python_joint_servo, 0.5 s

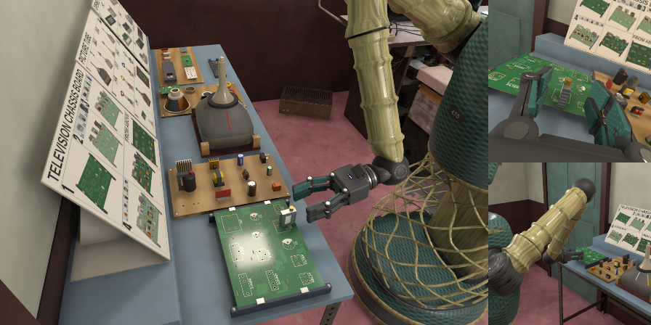R joints 122 -10 42 123 -156 -87 151, 671 168 77, 96 17 -20, 18 -98 0, 60. Torso joints 518. Camera 913 668 658, -13 -75 -65, -99 16 2
arm.servo_j([2.123, -0.173, 0.724, 2.146, -2.717, -1.521, 2.634])
arm.gripper.move(0.060)
torso.move(0.518)

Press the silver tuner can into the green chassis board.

arm.servo_j([2.099, -0.171, 0.720, 2.140, -2.738, -1.551, 2.630])
